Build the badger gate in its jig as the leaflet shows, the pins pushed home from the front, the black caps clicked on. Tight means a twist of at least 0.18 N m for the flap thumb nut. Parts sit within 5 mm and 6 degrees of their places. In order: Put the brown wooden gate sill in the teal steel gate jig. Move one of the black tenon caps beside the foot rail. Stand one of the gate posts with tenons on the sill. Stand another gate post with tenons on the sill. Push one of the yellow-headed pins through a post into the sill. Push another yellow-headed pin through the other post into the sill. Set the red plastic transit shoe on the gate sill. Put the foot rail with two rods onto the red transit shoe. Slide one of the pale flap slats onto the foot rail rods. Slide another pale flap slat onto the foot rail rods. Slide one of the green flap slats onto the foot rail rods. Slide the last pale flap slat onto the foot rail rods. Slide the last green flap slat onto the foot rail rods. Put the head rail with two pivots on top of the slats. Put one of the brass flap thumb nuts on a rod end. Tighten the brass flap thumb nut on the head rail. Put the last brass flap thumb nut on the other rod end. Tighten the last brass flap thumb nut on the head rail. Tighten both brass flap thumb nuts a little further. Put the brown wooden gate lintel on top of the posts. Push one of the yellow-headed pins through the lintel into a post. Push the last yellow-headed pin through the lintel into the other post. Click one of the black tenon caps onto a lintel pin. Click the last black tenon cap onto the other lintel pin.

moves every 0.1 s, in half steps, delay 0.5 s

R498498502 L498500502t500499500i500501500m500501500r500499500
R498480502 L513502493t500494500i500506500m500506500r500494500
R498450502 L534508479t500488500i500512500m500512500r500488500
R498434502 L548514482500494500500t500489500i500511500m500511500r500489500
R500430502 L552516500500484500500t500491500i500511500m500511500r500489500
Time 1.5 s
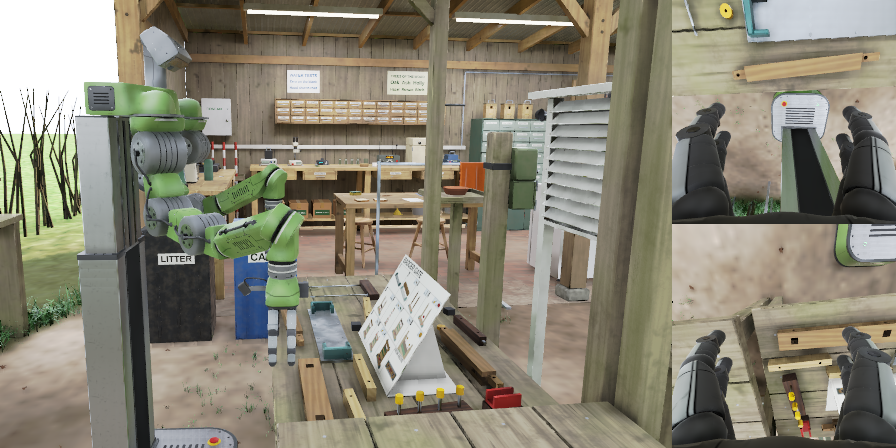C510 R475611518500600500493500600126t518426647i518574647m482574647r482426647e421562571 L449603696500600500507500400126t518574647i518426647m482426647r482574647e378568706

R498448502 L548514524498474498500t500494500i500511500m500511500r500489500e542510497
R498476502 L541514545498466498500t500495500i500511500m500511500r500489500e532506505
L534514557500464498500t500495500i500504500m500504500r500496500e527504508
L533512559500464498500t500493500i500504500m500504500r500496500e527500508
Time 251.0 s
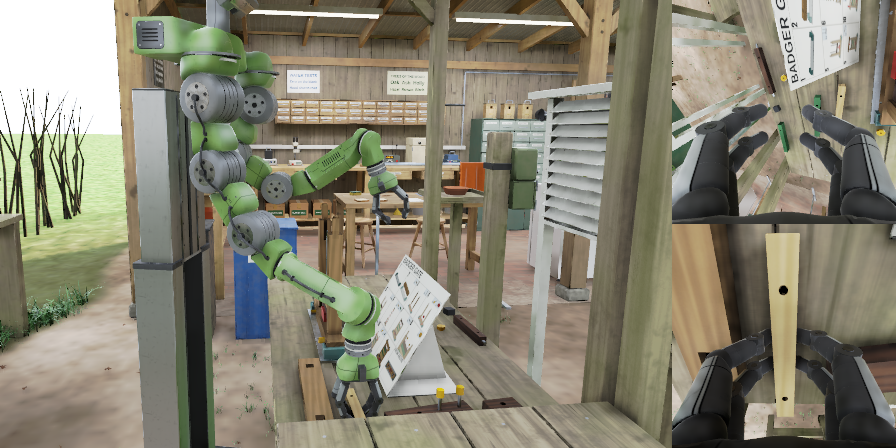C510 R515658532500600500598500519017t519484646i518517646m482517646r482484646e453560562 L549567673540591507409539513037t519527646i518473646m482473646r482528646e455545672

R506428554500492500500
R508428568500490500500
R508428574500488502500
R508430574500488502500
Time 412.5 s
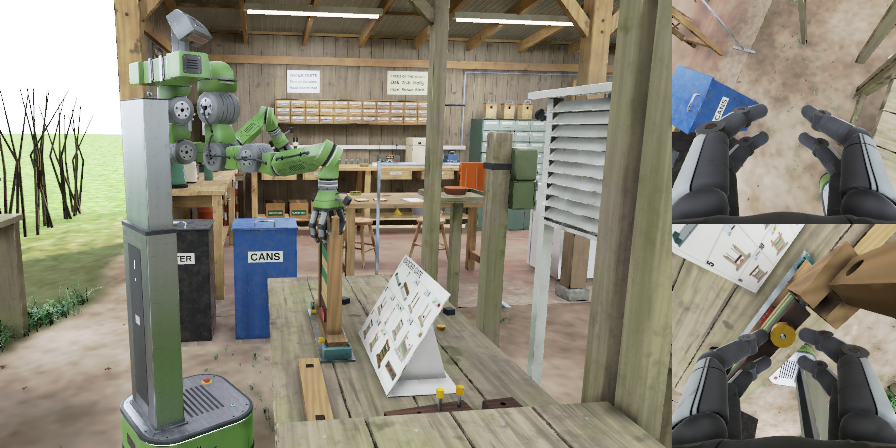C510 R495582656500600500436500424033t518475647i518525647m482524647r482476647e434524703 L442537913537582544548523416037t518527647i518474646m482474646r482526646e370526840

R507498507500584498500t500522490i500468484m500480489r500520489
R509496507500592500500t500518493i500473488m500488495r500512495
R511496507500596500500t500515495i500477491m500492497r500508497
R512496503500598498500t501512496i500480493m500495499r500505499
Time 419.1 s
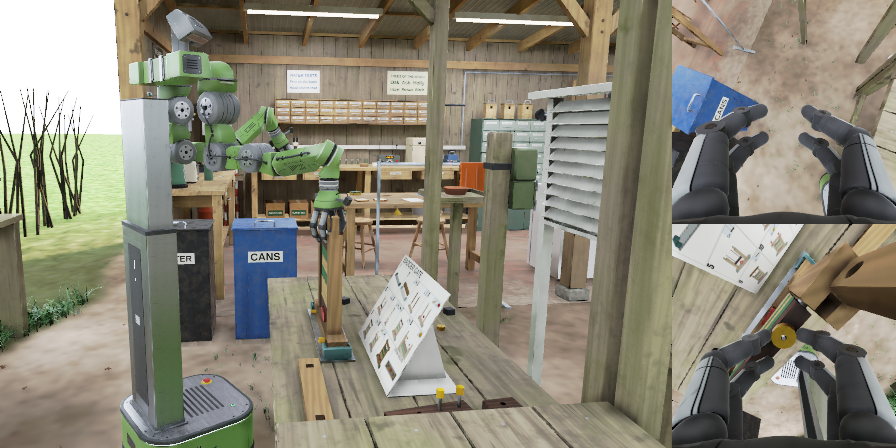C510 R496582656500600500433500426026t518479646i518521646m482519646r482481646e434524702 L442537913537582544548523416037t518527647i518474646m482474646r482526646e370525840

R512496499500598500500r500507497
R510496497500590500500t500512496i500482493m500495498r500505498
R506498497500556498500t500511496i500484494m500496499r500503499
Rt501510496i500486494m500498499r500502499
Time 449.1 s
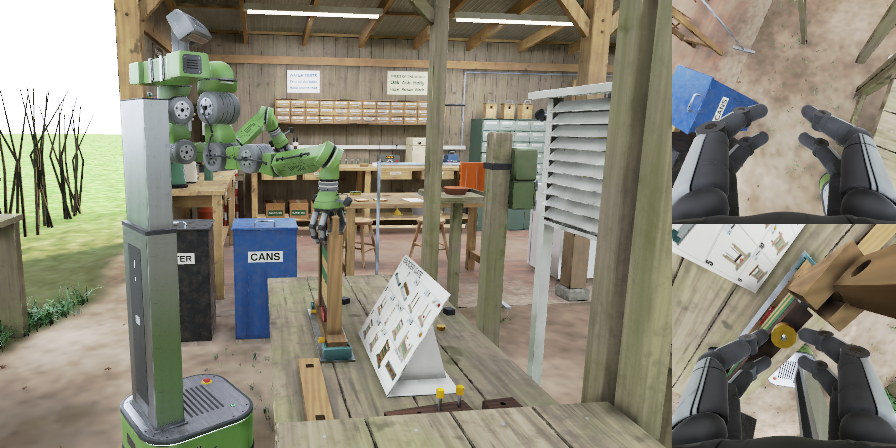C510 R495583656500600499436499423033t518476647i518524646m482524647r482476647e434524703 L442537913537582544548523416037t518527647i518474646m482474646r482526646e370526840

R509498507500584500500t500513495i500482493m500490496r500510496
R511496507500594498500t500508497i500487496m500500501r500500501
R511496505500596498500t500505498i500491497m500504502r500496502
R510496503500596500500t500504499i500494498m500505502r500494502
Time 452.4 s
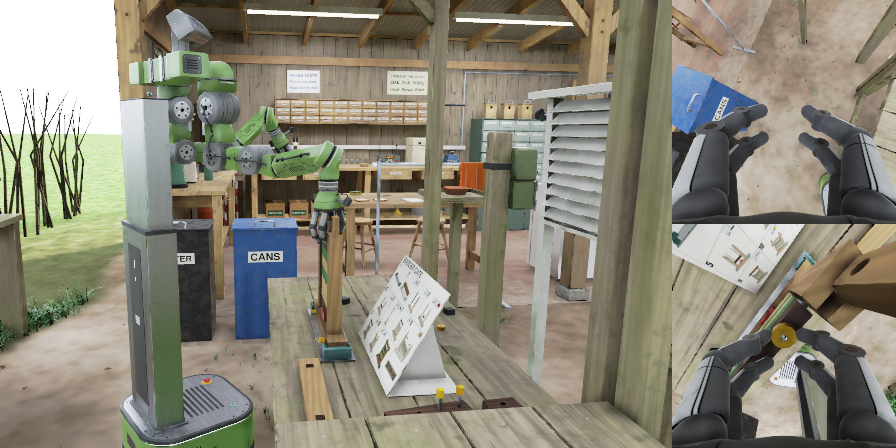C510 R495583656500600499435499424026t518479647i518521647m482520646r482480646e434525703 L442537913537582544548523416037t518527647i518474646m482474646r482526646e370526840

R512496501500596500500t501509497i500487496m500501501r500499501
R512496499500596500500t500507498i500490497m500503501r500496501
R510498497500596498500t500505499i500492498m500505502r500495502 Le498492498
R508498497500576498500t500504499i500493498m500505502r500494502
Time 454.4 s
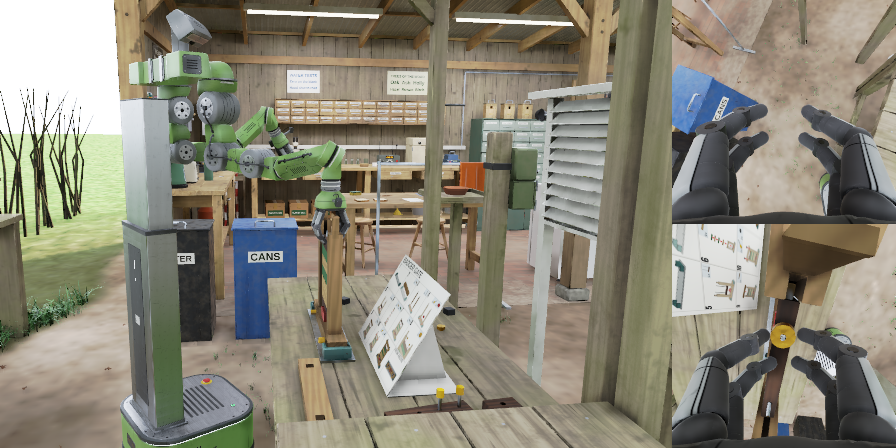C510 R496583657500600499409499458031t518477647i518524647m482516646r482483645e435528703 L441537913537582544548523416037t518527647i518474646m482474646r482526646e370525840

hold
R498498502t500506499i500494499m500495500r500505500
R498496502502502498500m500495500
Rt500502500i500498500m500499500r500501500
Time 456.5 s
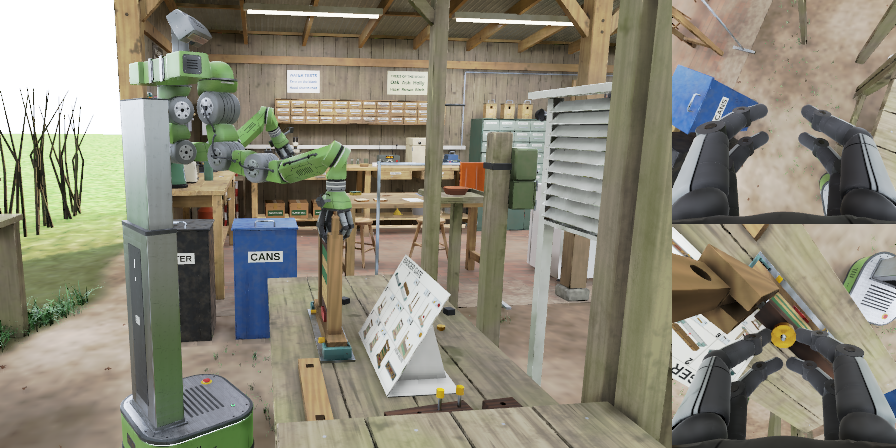C510 R501583657500600500417500556022t518481647i518519646m482511644r482490644e439532701 L442537913537582544548523416037t518527647i518474646m482474646r482526646e370525840

R482500502500404500500t500498500i500501500m500501499r500499499
R482498498500404498500t500498500i500502500m500502500r500498500
R483498496500404498500t500496500i500504500m500507501r500493501
R483498494500402500500t500498500i500503500m500508502r500491502
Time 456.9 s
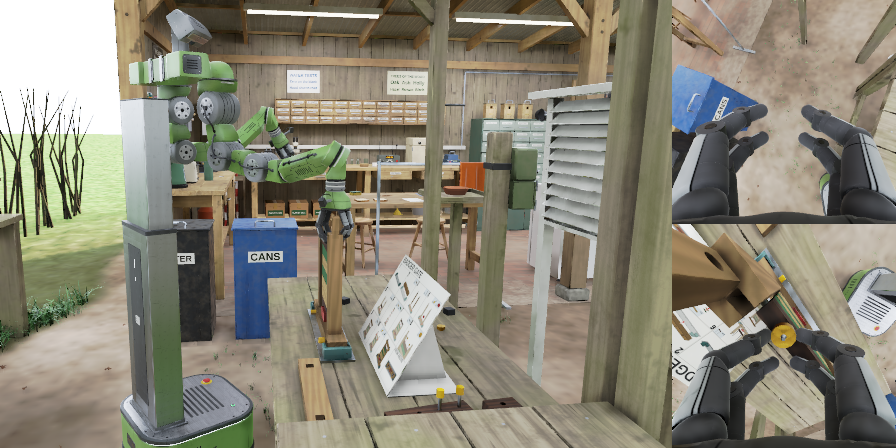C510 R500583657500600500407500537024t518480647i518520647m482514645r482487645e438531701 L442537913537582544548523416037t518527647i518474646m482474646r482526646e370525840

R487498491500410500500t500499500m500508502r500491502
R491498495500444500500m500506501
Rm500504501
R496498500r500498500
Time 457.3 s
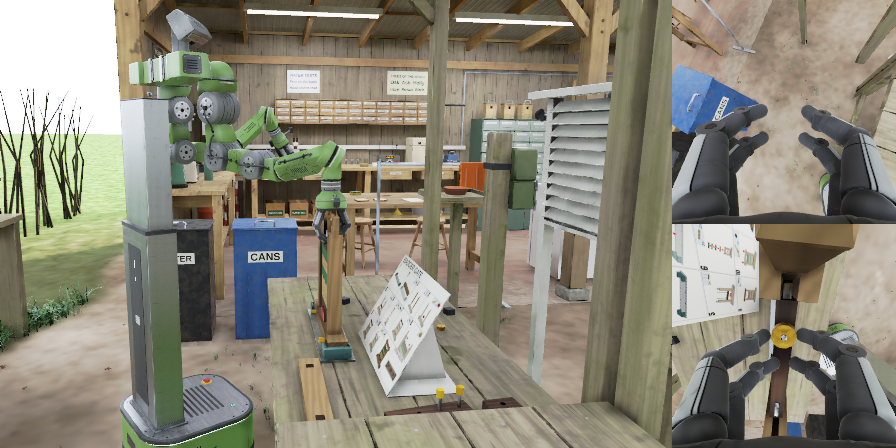C510 R497583657501600500406501466029t518477647i518522647m482514644r482486644e435530703 L441537913537582544548523416037t518527647i518474646m482474646r482526646e370525840

R496498500500500500500
hold
Rt500503500i500497500m500497500r500502500
Rt500505500i500495500m500495500r500504500
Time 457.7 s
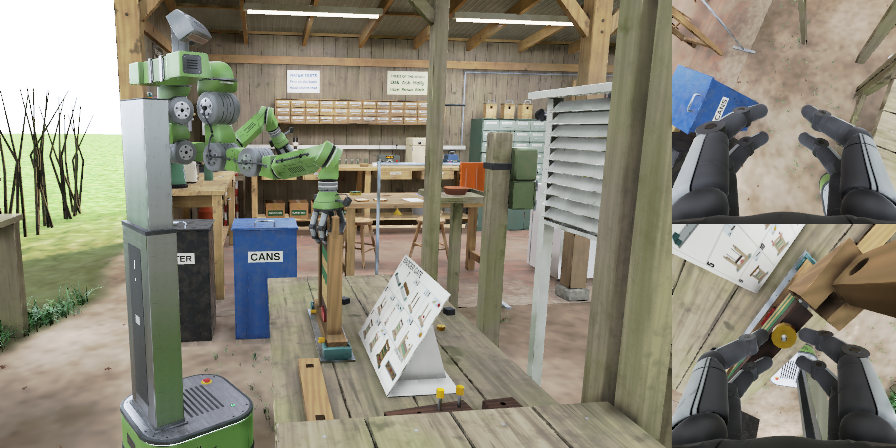C510 R495583656500600500436500423033t518476647i518524647m482523646r482477646e434527702 L441537913537582544548523416037t518527647i518474646m482474646r482526646e370525840

R498498500498502500500i500495500r500504500
Rt500504499i500495499m500495499r500504499
R498498500500508500500t500512496i500483494m500483494r500516495
R500498504500540500500t500520491i500473487m500473487r500527488
R505498508500574500500i500473488m500478489
R509496507500592500500t500516494i500479492m500492497r500508497
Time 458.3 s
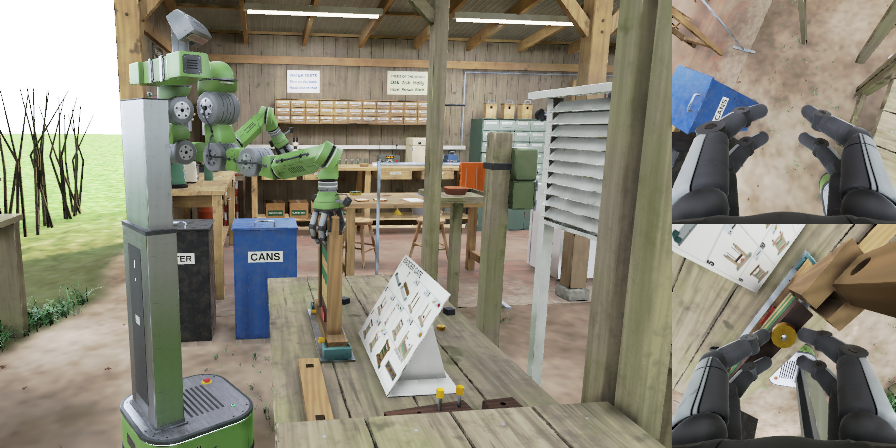C510 R495583656500600500436500423028t518478647i518522647m482522647r482478646e434527702 L442537913537582544548523416037t518527647i518474646m482474646r482526646e370525840

R511496505500596500500t500511497i500484495m500498501r500502500
R512496503500596498500t500508498i500488497m500502502r500499502
R512496501500596498500t500506498i500490497m500504502r500497502
R512498499500596500500t500505498i500492498m500505502r500495502e514502495
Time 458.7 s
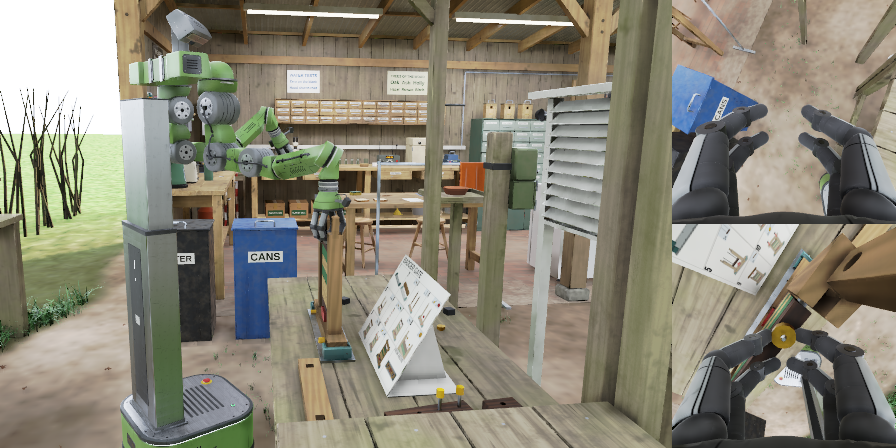C510 R495583656500600500426500433021t518482646i518518646m482506641r482493642e434528703 L442537913537582544548523416037t518527647i518474646m482474646r482526646e370525840

R510498497500590500500t500504499i500494498m500506502r500494502
R504498498500556500500i500495499m500505502
R500498498500520500500t500504499i500496499m500504501r500496501
Rt500503499m500503501r500497501
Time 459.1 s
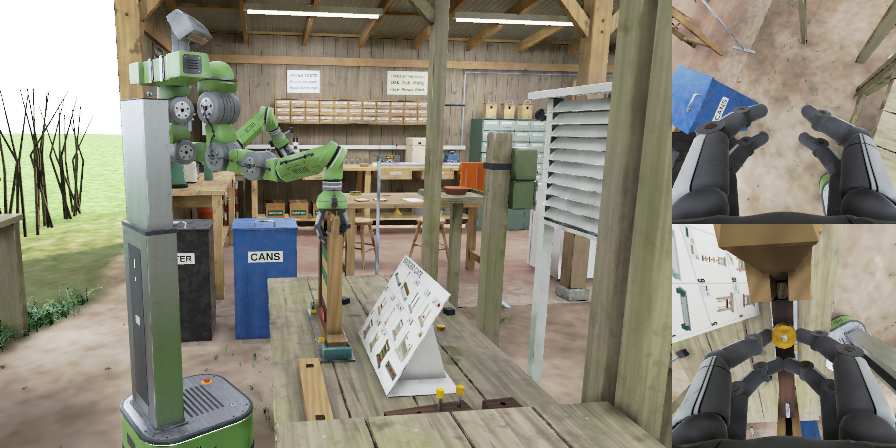C510 R498583657500600500400500497021t518482647i518519647m482506643r482492643e436531702 L442537913537582544548523416037t518527647i518474646m482474646r482526646e370525840

Ri500496499m500503501
R494498501500494498500t500502499i500497499m500501500
R490498503500460500500t500501500i500499500r500501500
R486498505500422500500t500499500i500501500m500499499
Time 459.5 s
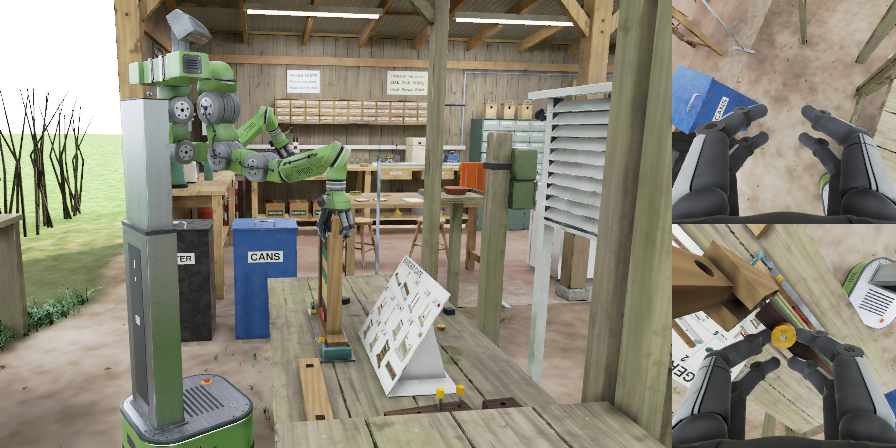C510 R501583657500600500416500554023t518481647i518519647m482512645r482487645e439531701 L442537913537582544548523416037t518527647i518474646m482474646r482526646e370525840

R484498504500406500500i500502500m500501500r500499500
R482498502500404500500t500498500i500502500m500502500r500498500
R482498500500404500500t500498500i500502500m500503501r500497500
R481498496500404500500t500496500i500504500m500507501r500494500
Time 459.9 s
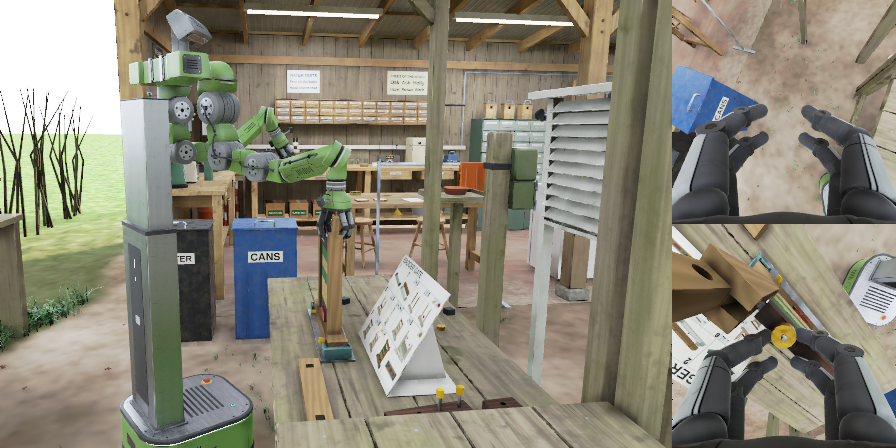C510 R501583657500600500416500554023t518480647i518520647m482515646r482484646e439531701 L441537913537582544548523416037t518527647i518474646m482474646r482526646e370525840

R483498492500404500500i500503500m500507501r500494501
R487498491500410500500m500506500r500495500
R491498495500444500500t500500499i500500499m500504500r500497500
R496498498500480500500r500498500
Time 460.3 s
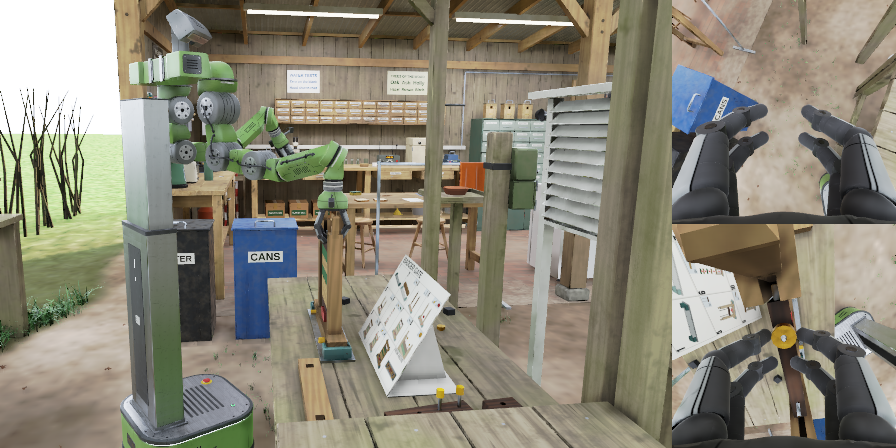C510 R498583657500600500400500492027t518479647i518522647m482515645r482484646e436530702 L442537913537582544548523416037t518527647i518474646m482474646r482526646e370525840

hold
hold
R496498500500502498500t500502500i500498500m500498500r500502500
R496498500502504498500t500504500i500496500m500496500r500504500
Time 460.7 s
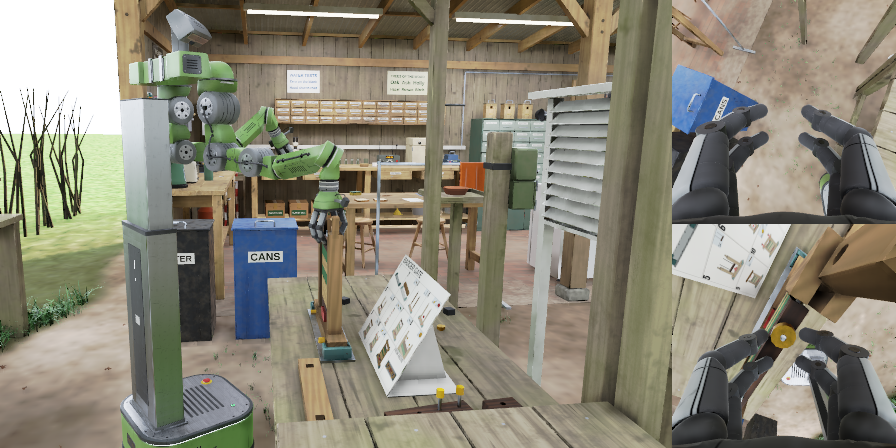C510 R495583656500600500430499429034t518475647i518525647m482522646r482478646e434527703 L441537913537582544548523416037t518527647i518474646m482474646r482526646e370525840

Ri500496500
R498498502500510500500t501500500i500499500m500500501r500501500
R503498506500540500500t500507498i500490497m500490497r500510497
R507498507500572500500t500518493i500475490m500475490r500524490
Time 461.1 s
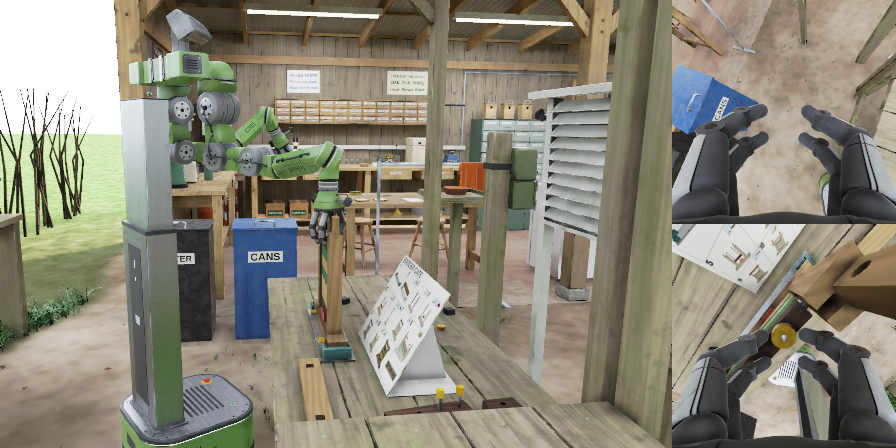C510 R495583656500600500436499423033t518476646i518525646m482524646r482476646e434527702 L442537913537582544548523416037t518527647i518474646m482474646r482526646e370525840

R509498507500590500500t500527488i500463481m500464481r500535481
R511498507500596500500t500525488i500465481m500473485r500527485
R512496503500598500500t500522491i500469485m500484492r500517492
R512496501500598500500t500516494i500477491m500491497r500509497
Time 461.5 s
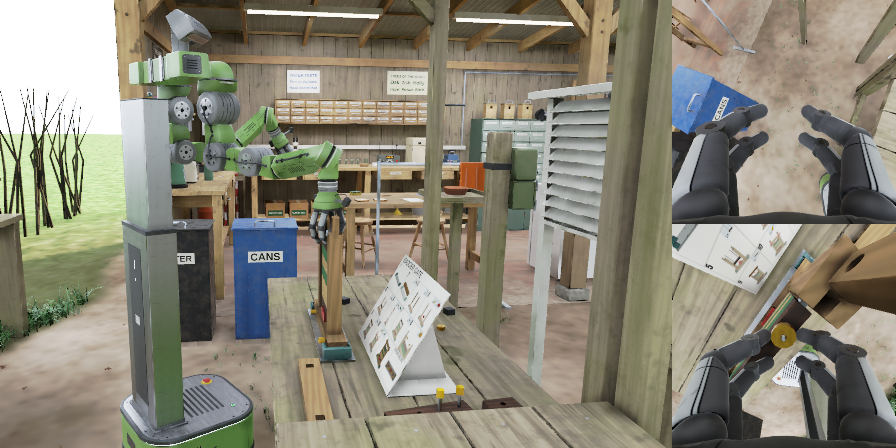C510 R495583656500600500430500429027t518478646i518521646m482521647r482480646e434527702 L441537913537582544548523416037t518527647i518474646m482474646r482526646e370525840

R512498499498596500500t501511496i500483494m500497499r500503499
R510498497500590500500t501508498i500487496m500500501r500499501
R504498498500556498500t501506498i500490497m500503501r500497501
R498498498500520498500t500505499i500493498m500505502r500495502
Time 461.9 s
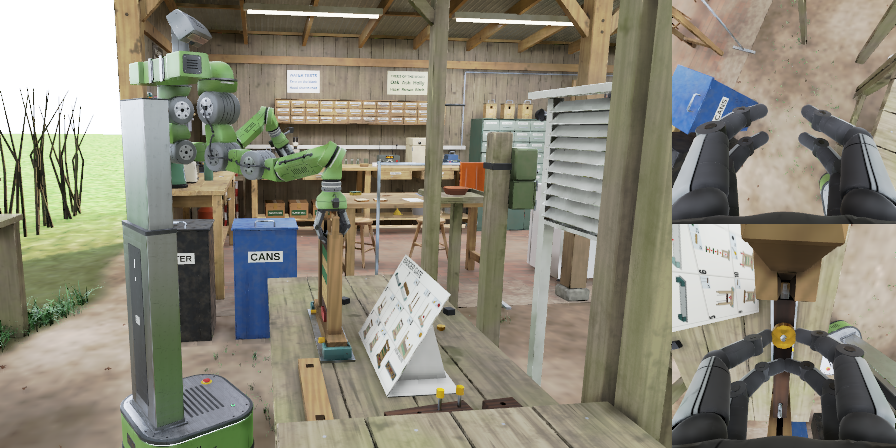C510 R498583658500600500401500488020t518482645i518518645m482505641r482495640e435530702 L442537913537582544548523416037t518527647i518474646m482474646r482526646e370525840

R496498500t500504499i500494499m500506502r500494502
Rt500503499i500496499m500506502r500494502
R496498500500494500500t500502499i500497499m500503501r500497501
R492498503500460500500t500501500i500499500m500499500r500501500
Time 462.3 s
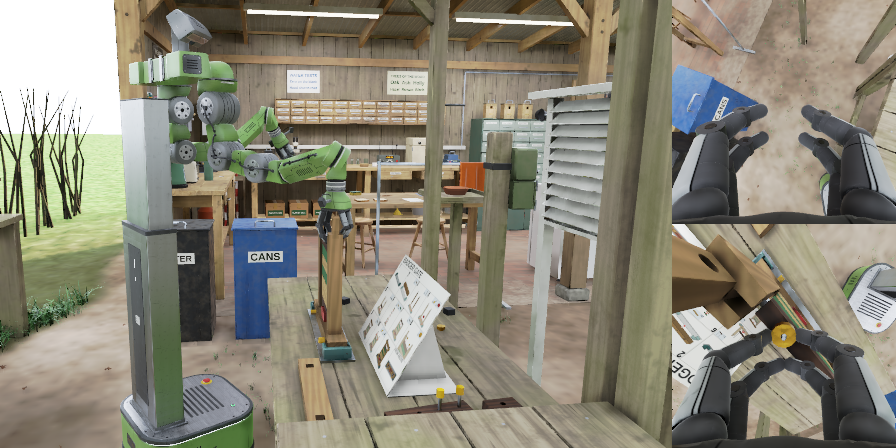C510 R501583657500600500415500553021t518482646i518519646m482507643r482493642e439532701 L442537913537582544548523416037t518527647i518474646m482474646r482526646e370525840

R486498505500424500500t500499500i500500499m500497499r500503499
R482498504500406500500t500499500i500501500m500498499r500502499
R480498500500402500500t500498499i500501499m500501499r500500499
R482498498500404500500t500498500i500502500m500502500r500498500
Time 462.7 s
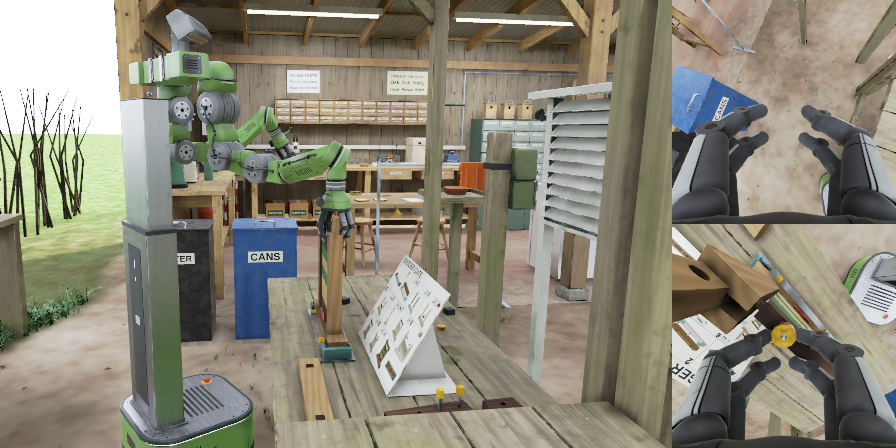C510 R501583657500600500417500555022t518481647i518519647m482513645r482487644e438532701 L441537913537582544548523416037t518527647i518474646m482474646r482526646e369525840

R483498496500404500500t500496500i500504500m500507501r500493501
R485498494500404500500t500498500i500503500m500509502r500490502
R487498491500408500500m500509502r500490502
R489498495500444500500r500493502e496484500 Le502502500
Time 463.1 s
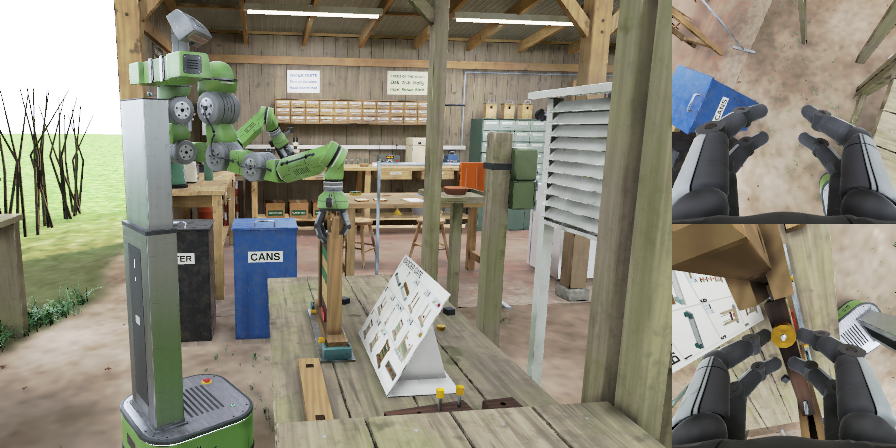C510 R499583658500600500400500502026t518479647i518521647m482512644r482489644e437531702 L442537913537582544548523416037t518527647i518474646m482474646r482526646e370525840

R494498499500480500500m500504501r500496501e498492502
hold
Rt500499500
R498498500t500502500i500498500m500498500r500502500
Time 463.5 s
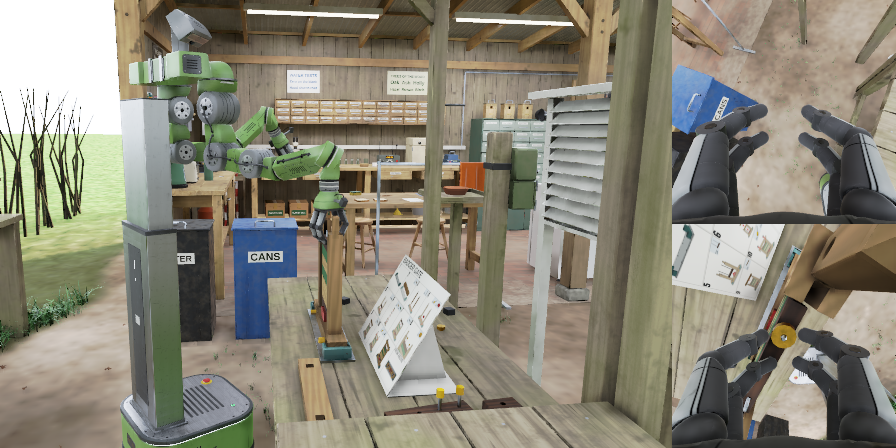C510 R496583656500600500424500435032t518476646i518524646m482519645r482482645e434528702 L441537913537582544548523416037t518527647i518474646m482474646r482526646e370525840

R498498500500502498500t500504500i500496500m500495500r500504500
R498498500500504498500t500504500
R498498500500504500500t501500500i500500501m500499500r500500501
R498498502500510500500t500507498i500490497m500490497r500510497
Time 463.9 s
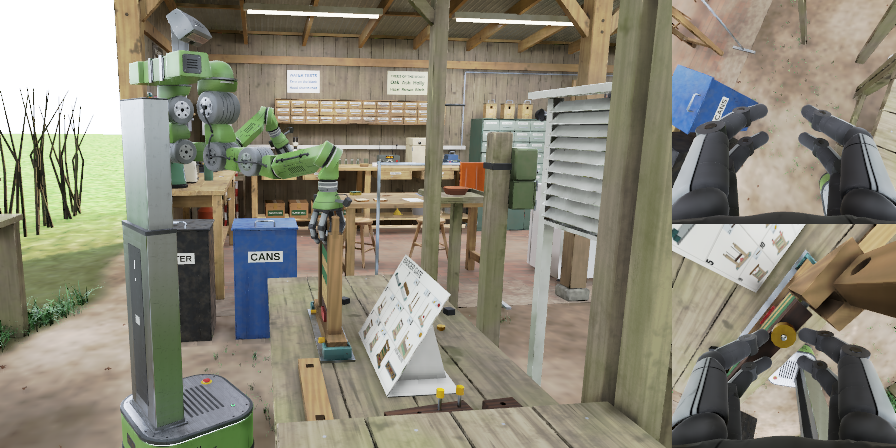C510 R495583656500600500436500423032t518476646i518524646m482524646r482477646e434527702 L441537913537582544548523416037t518527647i518474646m482474646r482526646e370525840

R501498506500540500500t500518493i500475489m500475489r500525489
R505498508500572500500t500526487i500463480m500465480r500536480
R509498507500590500500t500523489i500466482m500476486r500524486
R511498505500596500500t500517493i500474489m500488495r500512495
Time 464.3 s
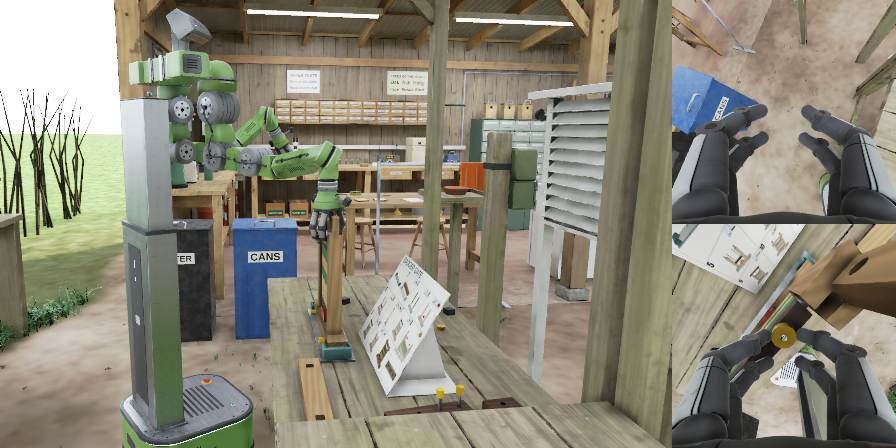C510 R495583656501600500435500424026t518479646i518521646m482520646r482480646e433527703 L442537913537582544548523416037t518527647i518474646m482474646r482526646e370525840

R512496503500598500500t500513495i500480492m500494498r500506498
R512498501500598500500t501510497i500484495m500498500r500502500
R512498499500596498500t501507498i500488496m500501501r500499501
R510498497500590500500t501505499i500492498m500504502r500496502
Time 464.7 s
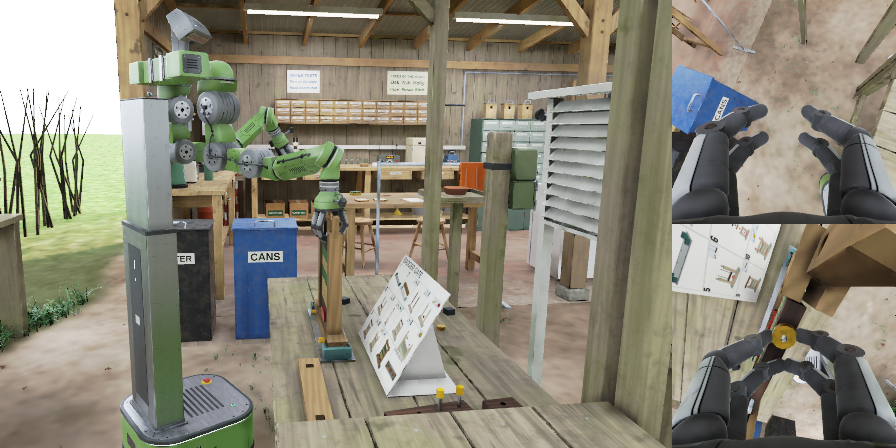C510 R496583657500600500411500454020t518482645i518519645m482505640r482495640e434528703 L442537913537582544548523416037t518527647i518474646m482474646r482526646e370525840

R504498500500556500500t500503499i500496499m500506502r500494502
R500498504500520500500t500502499i500498499m500507502r500493502
R499498506500504500500i499501500m500506502r500494502
R496498504t500501499m500505501r500495501
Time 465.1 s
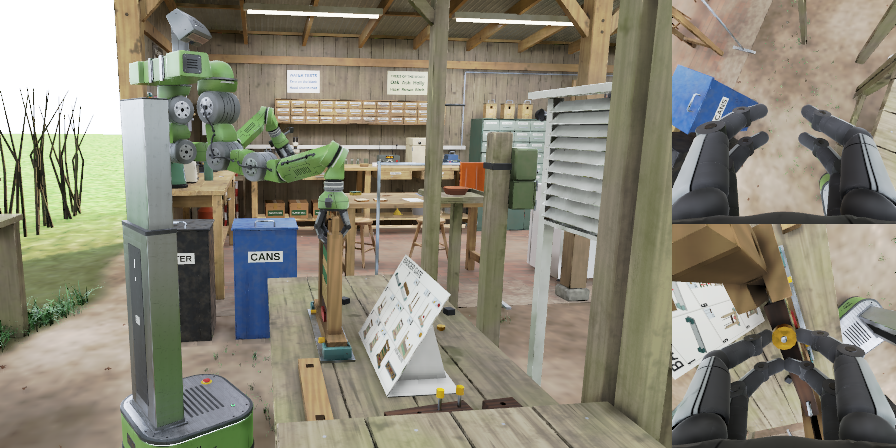C510 R500583657500600500403500525021t518482646i518518646m482506642r482493642e437531702 L442537913537582544548523416037t518527647i518474646m482474646r482526646e370525840

R494498505500494500500m500502500r500498500
R490498505500462500500t500501500i500499500m500499500r500501500
R486498505500430500500t500500501m500498499r500502499
R484498504500416500500t500499501i500500499m500499500r500501500
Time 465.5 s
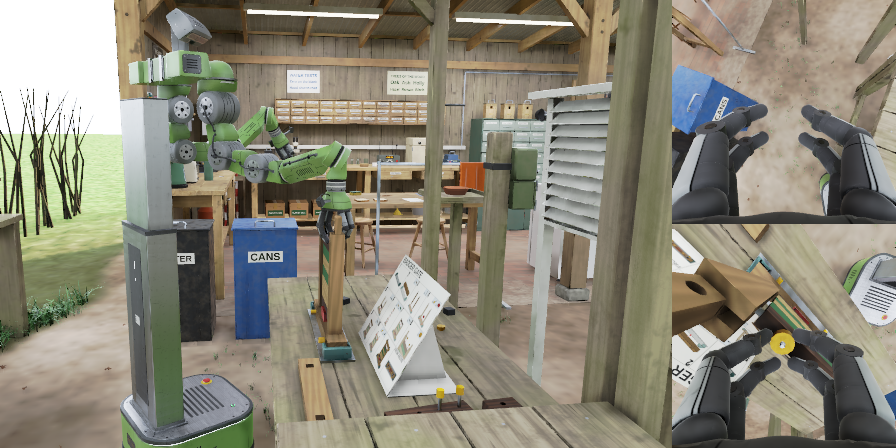C510 R501583656500600499417500556021t519480646i518517645m482512644r482487644e439532701 L442537913537582544548524416037t518527647i518474646m482474646r482526646e370525840

R484498500500412500500t500498500i500501500m500501500r500499500
R484498498502412500500t500498499i500502500m500503500r500497500
R484500498502412500500t500497499i500503500m500503500r500497500
R485498495500412500500t500499500m500506501r500494501
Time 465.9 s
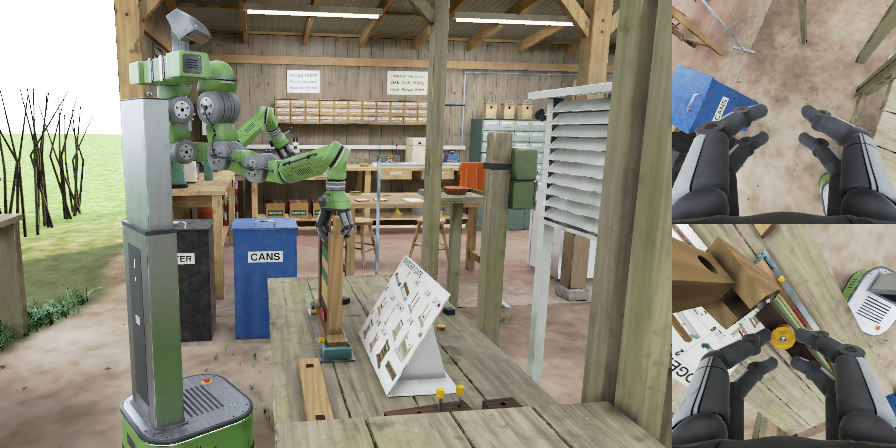C510 R500583657500600499408500539024t519480646i518519646m482515645r482485645e438532701 L441537913537582544548523416037t518527647i518474646m482474646r482526646e370525840

R485498493500420500500t500499500i500502500m500507501r500494501
R489498495500450498500m500506501r500494501
Ri500501501m500504501r500496501
R498498500500498500500i500501501
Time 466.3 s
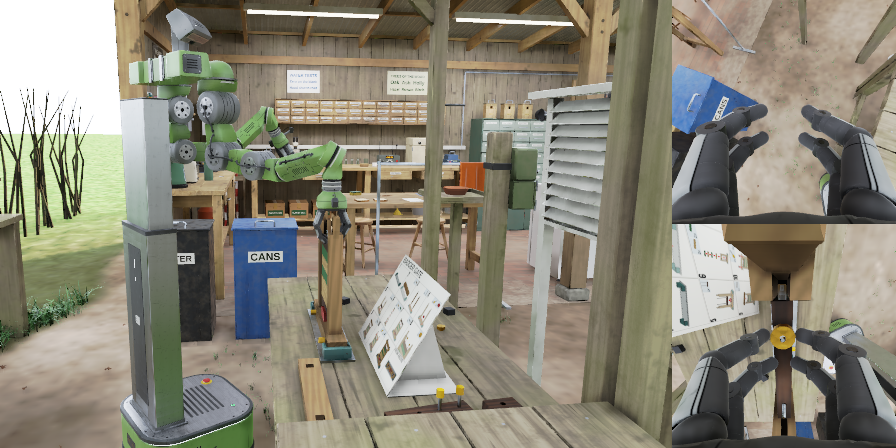C510 R497583657500600500403500475028t519477646i518521646m482516645r482484645e436530702 L441537913537582544548523416037t518527647i518474646m482474646r482526646e370525840

Re502490500 Le502502500
hold
hold
R496498502m500501500
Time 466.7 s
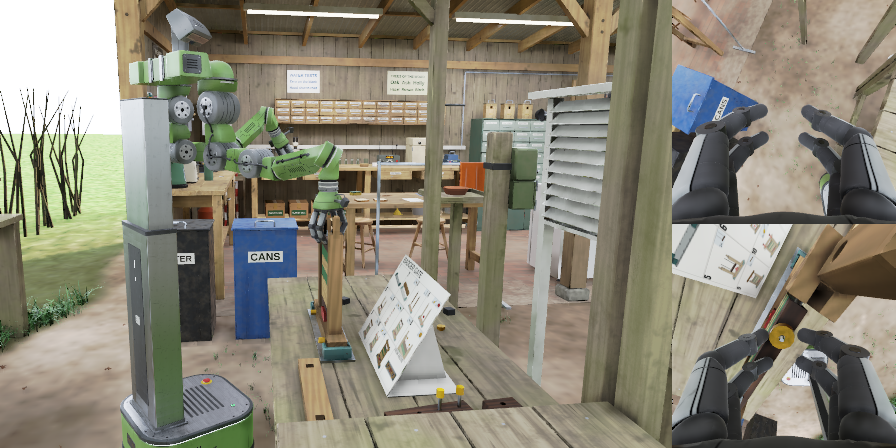C510 R495583656501600500425501434032t519476646i518523646m482522646r482478646e434528703 L442537913537582544548523416037t518527647i518474646m482474646r482526646e370525840

R496498504
hold
hold
hold
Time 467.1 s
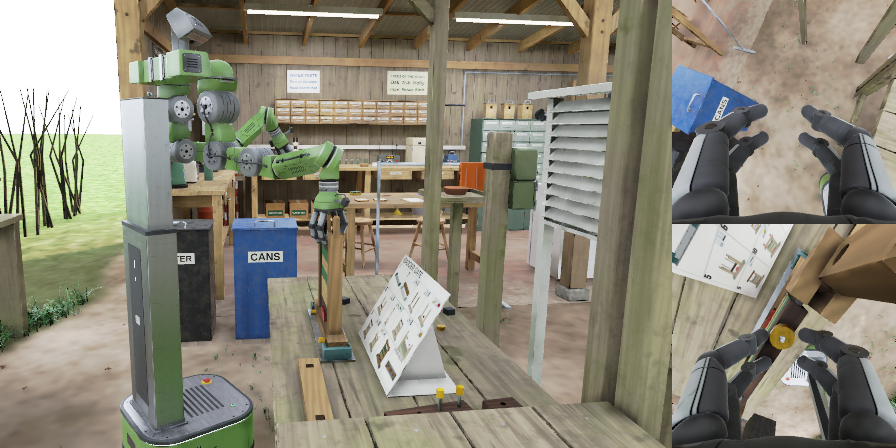C510 R496583656500600500425500434033t519475646i518524647m482524646r482476646e434527703 L442537913537582544548523416037t518527647i518474646m482474646r482526646e370526840

R498496500
R498496498
hold
hold
hold
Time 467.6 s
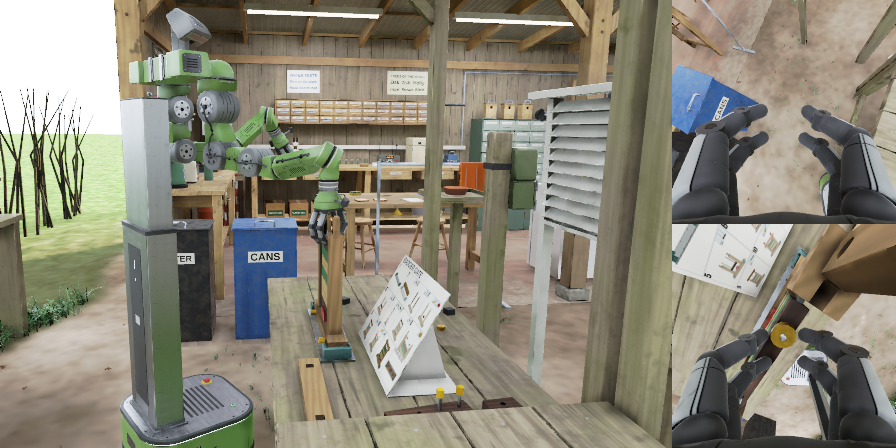C510 R496583657500600500425500434033t519475646i518524647m482524646r482476646e434527703 L441537913537582544548523416037t518527647i518474646m482474646r482526646e370526840

Rt500504500i500495500m500496500r500504500
hold
Rt500504500i500495499m500496500r500504500
Rt500504500i500495499m500496500r500504500
Rt500499500i500499500m500496500r500504500
Rm500496500r500504500
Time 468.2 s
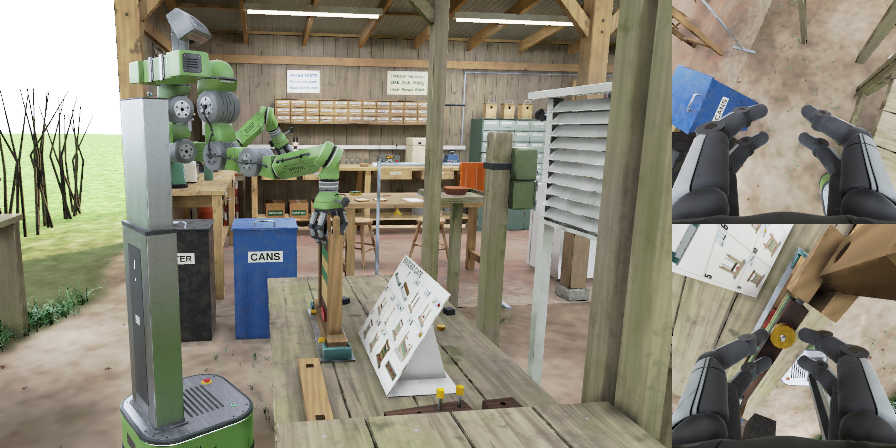C510 R496583657500600500425500434033t519475646i518524647m482524646r482476646e434527703 L442537913537582544548523416037t518527647i518474646m482474646r482526646e370526840

Rm500496501r500504501
Rm500496501r500504501
Rm500495500r500505500
Rm500494500r500506500
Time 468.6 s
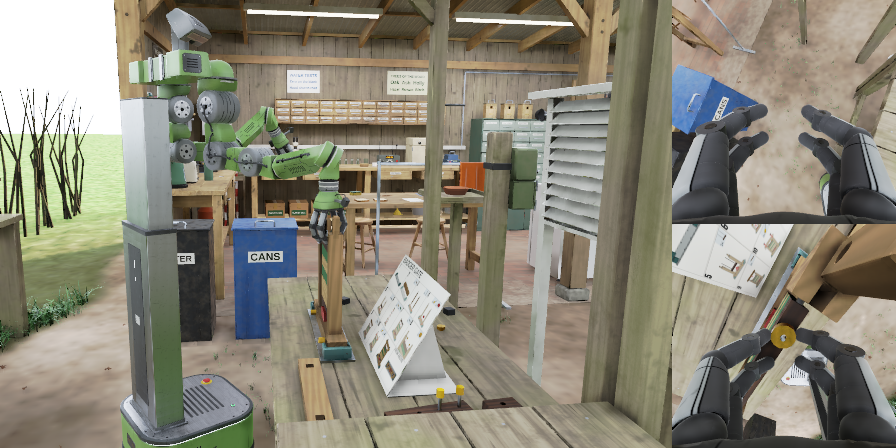C510 R496583657500600500425500434025t519479647i518520647m482520646r482481646e434527703 L442537913537582544548523416037t518527647i518474646m482474646r482526646e370526840

Rm500494500r500506500
Rm500494500r500506500
Rm500494500r500506500
Rt500513496i500481493m500483491r500517491
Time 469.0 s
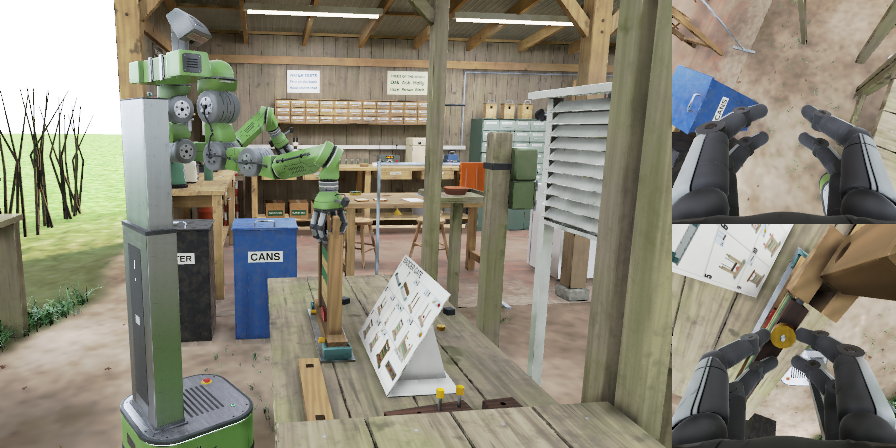C510 R496583657500600500425500434027t519478647i518520647m482515647r482485647e434527703 L441537913537582544548523416037t518527647i518474646m482474646r482526646e370526840

Rt500523490i500467483m500470480r500530480
Rt500519492i500472486m500474483r500526483
Rt500520492i500470486m500473483r500527483
Rt500523489i500466482m500469479r500531479
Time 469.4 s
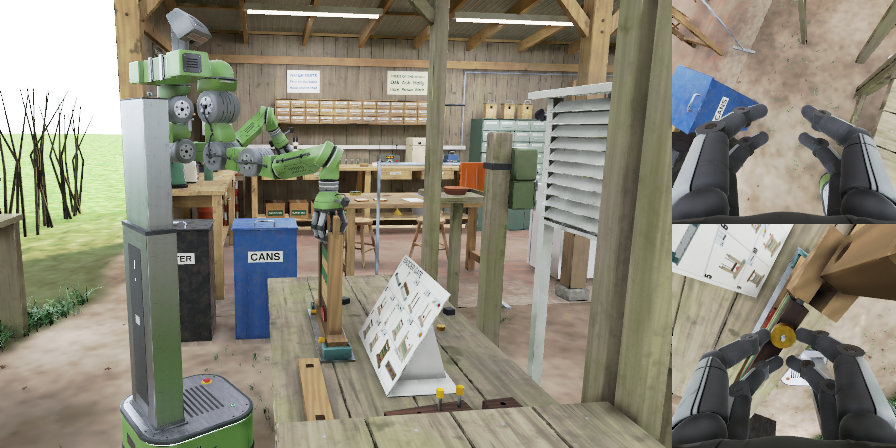C510 R496583657500600500425500434027t519478646i518520647m482509647r482492647e434527703 L442537913537582544548523416037t518527647i518474646m482474646r482526646e370526840

Rt500527487i500462479m500465475r500534475
Rt500530485i500458475m500462471r500538471
Rt500532482i500455470m500459466r500541466
R498496502500504500500t500533482i500454469m500458465r500542465
R498496502500512500500
